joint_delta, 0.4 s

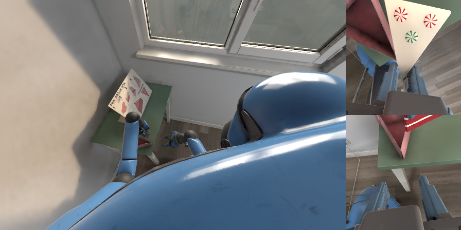R joints 5 -29 114 42 -65 -71, 337 -104 133, 41 57 -71, 81 -58 0, 50. L joints -27 13 89 8 -104 34, 445 -3 154, -10 -10 -99, 10 -99 9, 21. Torso joints 830. Base. Camera 89 -32 939, 44 -24 -86, -48 -88 0

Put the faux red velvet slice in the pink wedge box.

L520468550529476806491 B500500500
